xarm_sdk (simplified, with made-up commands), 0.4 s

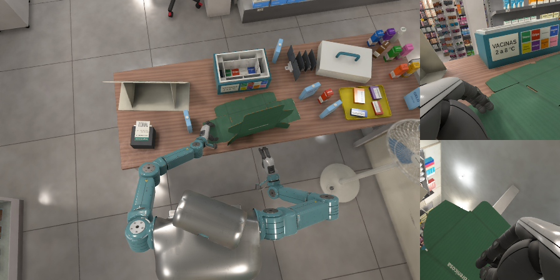R 420 -316 896, 89 13 -43, 43 7 90, 0, tips 13 42 122, 24 50 126, 3 51 126. L 571 -79 796, 14 -53 -84, -99 -11 -10, 63, tips 25 -13 124, 21 -88 126, 6 -94 124. Base. Camera 73 -11 2278, 29 -3 -96, -8 -100 0
right.set_servo_cartesian([420.4, -315.7, 896.2, 115.6, 0.1, 98.5])
right.set_gripper_position(0)
right.move_thumb(12.5, 41.9, 121.9)
right.move_index(24.0, 50.0, 125.6)
right.move_middle(3.5, 51.0, 125.7)
left.set_servo_cartesian([571.0, -78.5, 795.8, -173.0, -32.4, -87.6])
left.set_gripper_position(558)
left.move_thumb(24.9, -12.9, 124.2)
left.move_index(21.2, -88.3, 125.7)
left.move_middle(6.4, -93.6, 123.6)
base.move(0.0, 0.0, 0.0)

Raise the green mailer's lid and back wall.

right.set_servo_cartesian([422.2, -316.0, 894.8, 115.7, 0.1, 98.5])
right.move_thumb(15.6, 68.5, 107.9)
right.move_index(20.8, 31.2, 115.7)
right.move_middle(4.5, 40.9, 119.6)
left.set_servo_cartesian([569.3, -77.0, 804.5, -173.5, -32.0, -87.8])
left.set_gripper_position(0)
left.move_thumb(18.9, -52.7, 112.9)
left.move_index(20.1, -50.3, 118.3)
left.move_middle(4.5, -63.0, 121.1)
